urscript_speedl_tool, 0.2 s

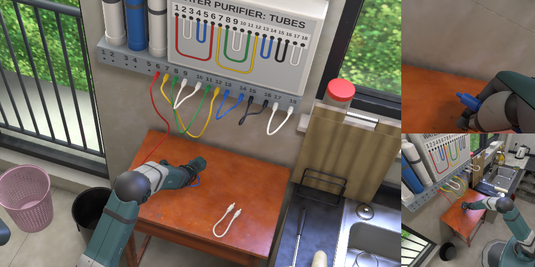R 41 1617 1128, -11 94 33, 75 -14 64, 0, tips 7 48 123, 18 43 123, 6 49 65. Base. Camera 1649, 3 78 63, 100 -4 0

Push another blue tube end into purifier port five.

speedl(in_tool([-0.013, -0.006, 0.048, 0.02, 0.01, 0.04]), a=5)
rq_move(255)
set_thumb([0.000, 0.000, 0.000])
set_index([0.000, 0.000, 0.000])
set_middle([0.000, 0.000, 0.000])
set_base([0.000, 0.000, 0.00])
